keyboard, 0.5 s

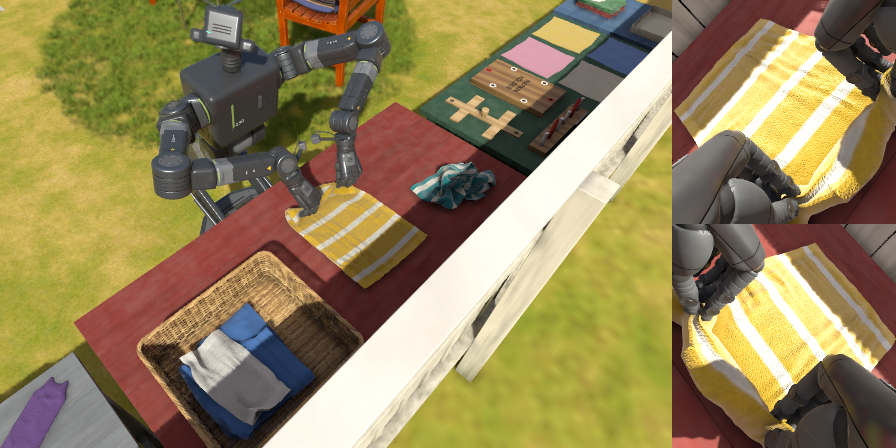R -79 1115 941, -21 96 20, 89 27 -38, 3, tips 16 34 126, 22 51 126, 2 52 125, -13 47 122, -28 49 110. L 32 1116 1046, -20 96 20, -42 -26 87, 0, tips 15 -41 124, 22 -54 127, 4 -43 122, -12 -47 122, -28 -49 110. Base. Camera 1951, 1 79 61, 100 -2 0

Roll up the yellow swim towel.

R> d23 f6 s22 i11 j11 x3 L> d22 f5 s22 i11 j11
